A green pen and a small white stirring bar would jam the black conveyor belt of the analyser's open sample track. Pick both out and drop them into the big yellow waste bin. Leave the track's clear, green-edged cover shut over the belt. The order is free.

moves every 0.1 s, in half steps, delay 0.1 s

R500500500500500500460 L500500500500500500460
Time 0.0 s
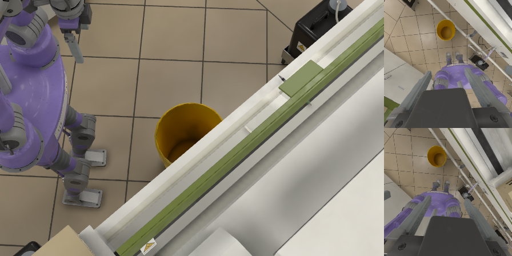C567 R441787423500600500495500400080e376790408 L445787470500600500495500400080e382790494

R508504488497498499460 L509508494500502500460
R519508473496492500460 L523520488499506498460
R537514453495486498500 L543536478499508496469
R551522434492482497500 L561550469499512496500
R558526420488478496500 L571560463498514494500
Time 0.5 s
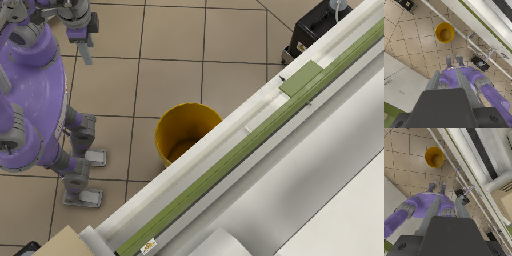C567 R447789416501600497502497400036e376790408 L451793467502600499490499401036e381790495

R561526415487476494500 L575562461498516494500
R563524416487478494500 L576562463496516495500
R563524416487478494500 L576562463495516493500
R565526416487476494500 L576562463497516493500
R563526416485476495500 L573562462498516494500
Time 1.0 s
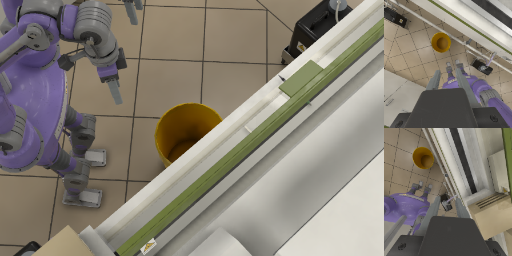C567 R464796393507599487523486404036e379790407 L472810456506600496475497403036e383790494

R563526416485476495500 L575564461498516494500
R565526416487476494500 L575564461498516494500
R563526416487476494500 L573562462498516494500
R563524416487478494500 L575562461497516493500
R563524416487478494500 L575562461495514493500
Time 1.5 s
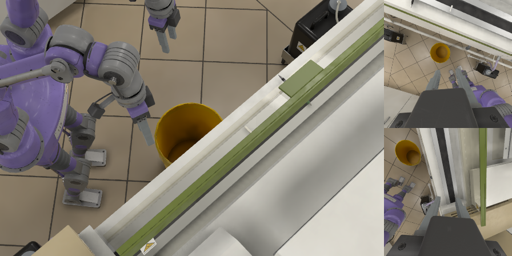C567 R481803369515596478543473414036e387791404 L493828446510599493460497408036e394792489

R564524418487476494500 L574562464496514495500
R563524421488478496500 L574562464498516494500
R558524425488480496500 L575564461498516494500
R548520437490482496500 L574564459498516494500
R534512456492488497500 L572562460497516493500
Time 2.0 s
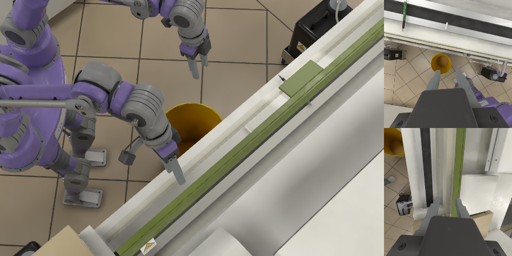C567 R499811346525593472560462429036e399796397 L515847434514598488446497416036e412800481

R518506475497494497500 L570562461497516493500
L570564461498518494500
L570564459497518493500
L569566457495518493500
L565564457495518493500
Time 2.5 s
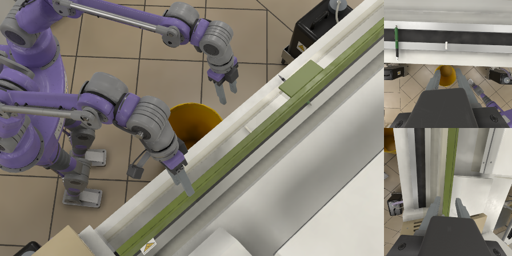C567 R501811343527592471561461431036e401796396 L533863423517597483433499425036e425810475

L559562459497516493500
L545550462498514494500
L529536471499512496500
L515520483
L506508493499502498500
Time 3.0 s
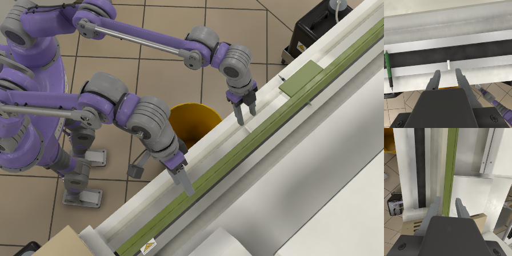C567 R501811343527592471561461431036e400796396 L545877414518596478424500435036e439828468

hold
hold
L500502500
L503516497
L504532494500498500500
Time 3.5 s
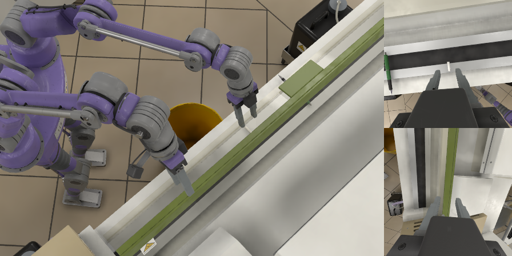C567 R501811343527592471561461431036e400796396 L546878413519596478424500435036e439828468

L505542491500496500500
L507544491500496500500
L507540491
L506532493500498500500
L503516497
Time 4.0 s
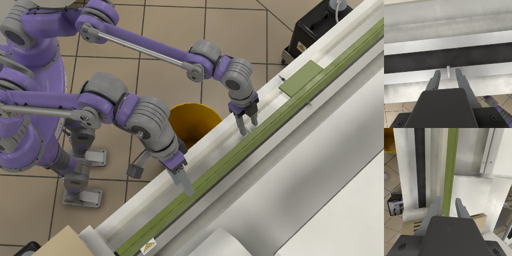C567 R501811343527592471561461431036e400796396 L547889411520596478425500434036e440830467

hold
hold
L500500500500500500464
hold
hold
hold
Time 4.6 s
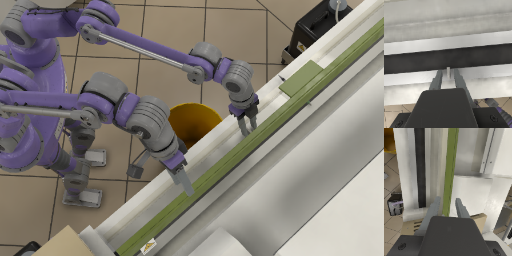C567 R501811343527592471561461431036e400796396 L548890411520596478426500433019e440830467

hold
hold
L498498501
L495486504
L491472510
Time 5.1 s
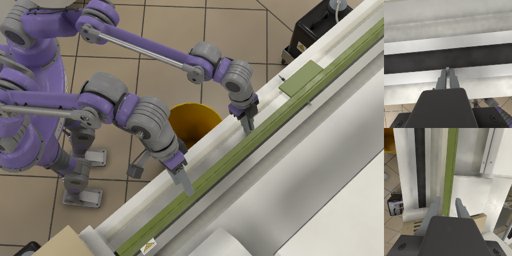C567 R501811343527592471561461431036e400796396 L547889411520596478426500433006e440829467

L485458517
L483452517
L486458514
L489470511
L496486506
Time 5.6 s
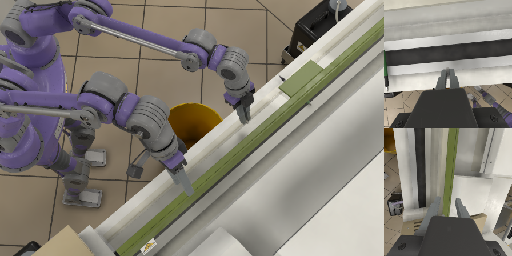C567 R501811343527592471561461431036e400796396 L544879415520596478426500433006e436824469

L499496503
hold
hold
L488500518
L470500538501500502500
L454506557503500503500
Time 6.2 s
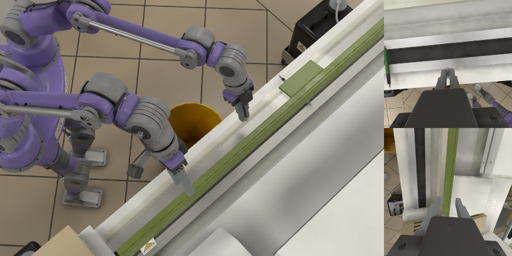C567 R501811343527592471561461431036e400796396 L542878418520596479426500433006e432817473

L445516572504500505500
L440532576505500507500
L442546575507500506500
L447558571507500506500
L451568565507500506500
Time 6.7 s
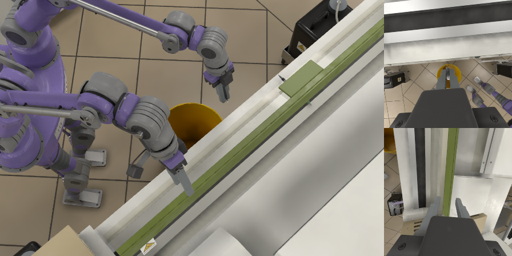C567 R501811343527592471561461431036e400796396 L528885435517597482426500433006e421806481

L456578557507500506500
L463586552
L467590546504500505500
L469592541505500507500
L474596536507500506500
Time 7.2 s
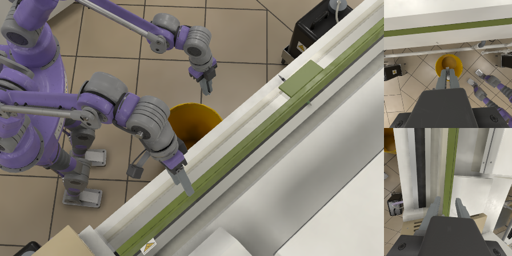C567 R501811343527592471561461431036e400796396 L516907451513598486426500433006e419803485

L477598533506500504500
L478600531504500505500
L479600528504500505500
L484600524506500504500
L485602521506500504500
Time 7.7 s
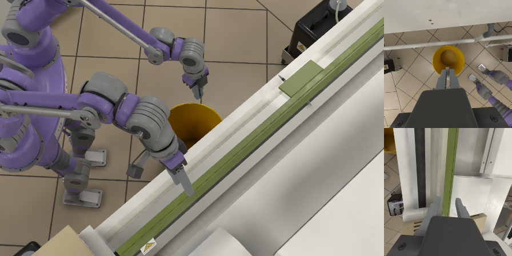C567 R501811343527592471561461431036e400796396 L510934460509599490426500433006e429811484

L485604521504500505500
L487602520504500505500
L490602517504500505500
L491604515503500503500
L491604515503500503500
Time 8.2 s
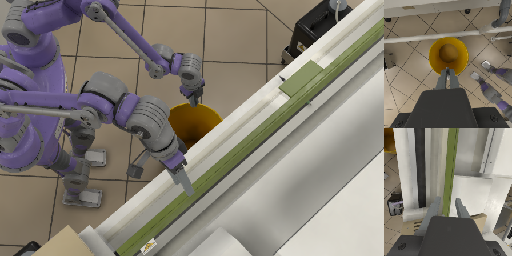C567 R501811343527592471561461431036e400796396 L506963466505600495426500433006e444828482

L490604513504500505500
L492604512504500505500
L494604511503500503500
L494600511503500503500
L495590509503500503500
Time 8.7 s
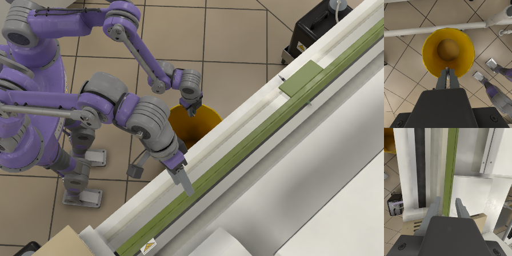C567 R501811343527592471561461431036e400796396 L503995469501600498426500433006e456858480

L496568506
L497546503503500501500
L499524503
hold
hold
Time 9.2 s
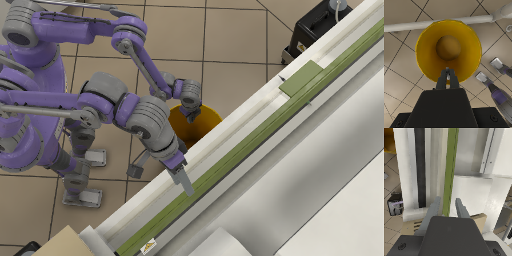C567 R501811343527592471561461431036e400796396 L503999471500600500426500433006e457869480

hold
L500500500500500500529
hold
hold
hold
hold
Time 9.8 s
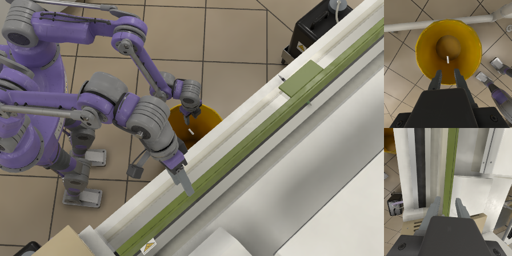C567 R501811343527592471561461431036e400796396 L503999471500600500426500433035e457869480

hold
L502484499499500498500
L506458500497500497500
L511436500494500496500
L515424500494500496500
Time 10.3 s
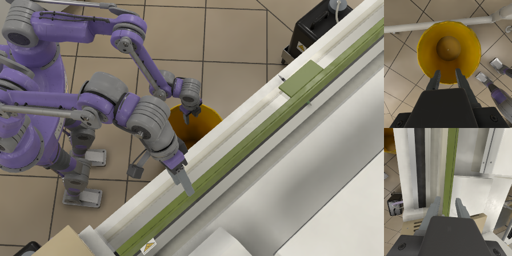C567 R501811343527592471561461431036e400796396 L503999471501600499426500433035e457864480

L517412500493500494500
L519402499493498494500
L521396498493498492500
L523394497493500492500
L525394497493500492500
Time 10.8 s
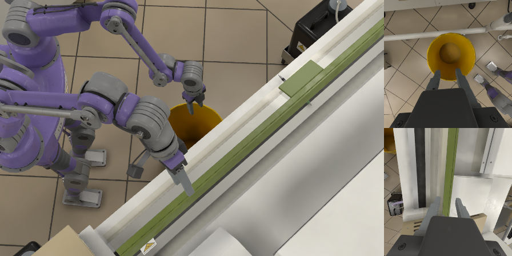C567 R501811343527592471561461431036e400796396 L508979470507600493426500432035e451842484

L526394496492500490500
L527396498492500490500
L528396495491500493500
L530396494490500491500
L533396495490498491500
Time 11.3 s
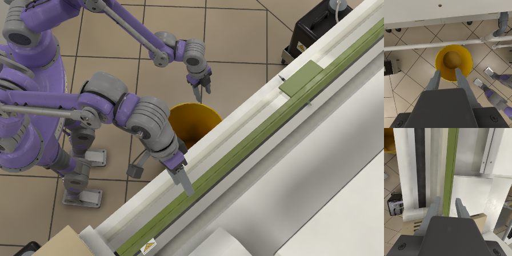C567 R501811343527592471561461431036e400796396 L516947469514598484426500432035e436818488

L536396494490498491500
L537398491489500489500
L539398491489500489500
L544400491489498489500
L549402489489498489500
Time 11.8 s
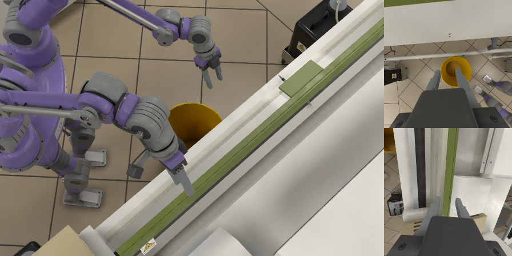C567 R501811343527592471561461431036e400796396 L526918467523594475427500432035e425807491

L553404487489500489500
L557406486488500487500
L562410484488498486500
L570416481486498486500
L579424477486500486500
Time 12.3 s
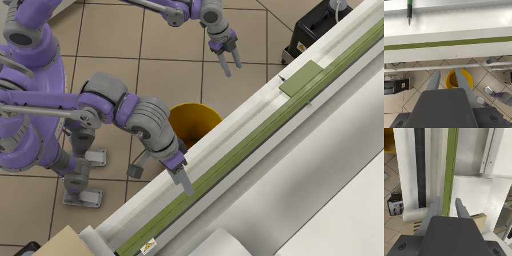C567 R501811343527592471561461431036e400796396 L542892463533588466428501431035e424806492

L588436473486500486500
L597452467485498484500
L598470465485498484500
L596490466486500486500
L583502471487500490500
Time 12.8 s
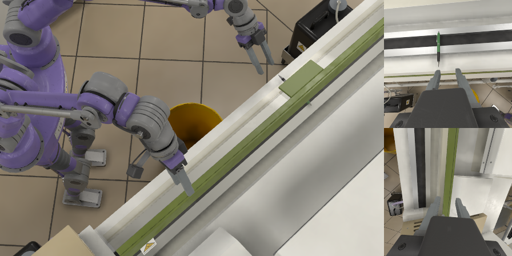C567 R501811343527592471561461431036e400796396 L567878455544578455428500430035e438820491

L560508478490498491500
L535508486
hold
hold
L500500500
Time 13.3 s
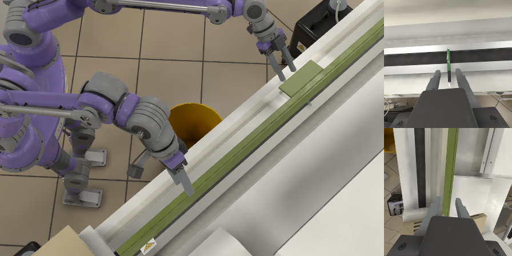C567 R501811343527592471561461431036e400796396 L578879451547573451429500430035e445828490

hold
L505508496500502500500
L512520487
L518530480500502500500
L523534476500504500500
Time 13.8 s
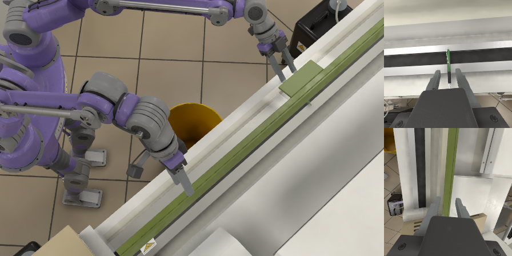C567 R501811343527592471561461431036e400796396 L579881450547573451428500431035e446831489

L523534476500504500500
L518528480
L512520487500502500500
hold
hold
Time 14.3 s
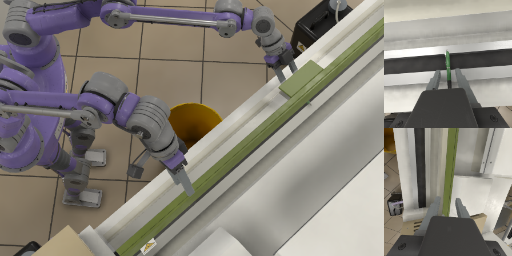C567 R501811343527592471561461431036e400796396 L584890444545573450426500433035e453844487

hold
L500500500499500498464
hold
L500500500500500500500
hold
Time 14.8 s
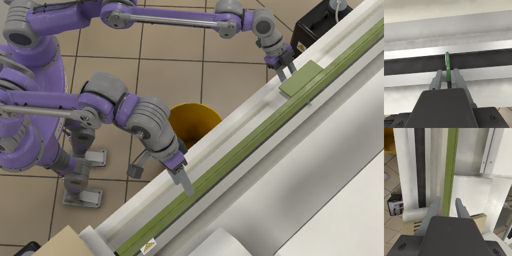C567 R501811343527592471561461431036e400796396 L584890444546573449426500433012e452843487

hold
hold
L497492503
L493478509
L488464513
L483452517
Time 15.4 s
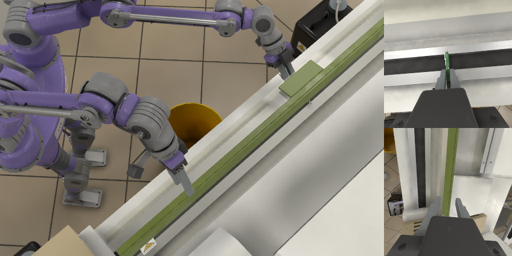C567 R501811343527592471561461431036e400796396 L584887445546573449426500433008e452841487

L485454517
L488464513
L493478509
hold
hold
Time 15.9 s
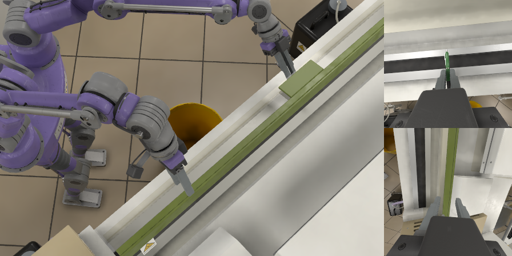C567 R501811343527592471561461431036e400796396 L580877449546573449426500433008e448834489

hold
L480500508503500501500
L453502517504500505500
L427506527507500508500
L410516534510500509500
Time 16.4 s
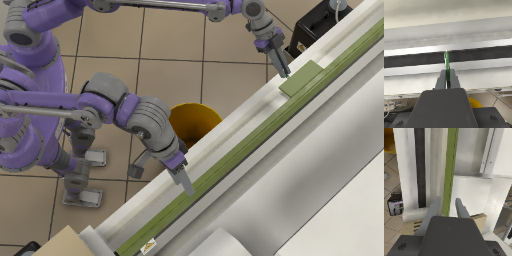C567 R501811343527592471561461431036e400796396 L574877451545575451426500433008e444826490

L404530534511500511500
L405544532512500513500
L411558530514502514500
L416568527514502514500
L424578526514500514500
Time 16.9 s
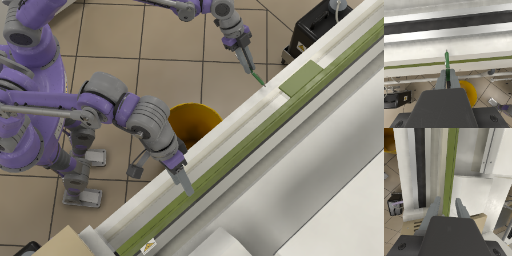C567 R501811343527592471561461431036e400796396 L546891461536584460426500433008e425807492

L430584524513500512500
L437590519513500512500
L441594515512500513500
L447596513512500513500
L451598513512500513500
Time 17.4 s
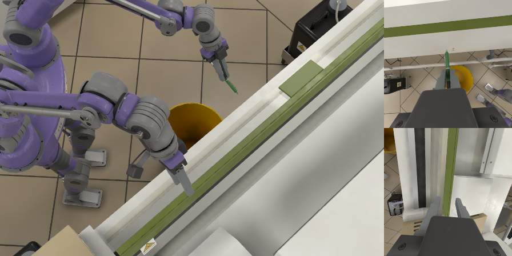C567 R501811343527592471561461431036e400796396 L530913466528591470426500433008e424806492

L455600512511500511500
L457602511511500511500
L461602509511500511500
L464604508511502511500
L468604506513502510500
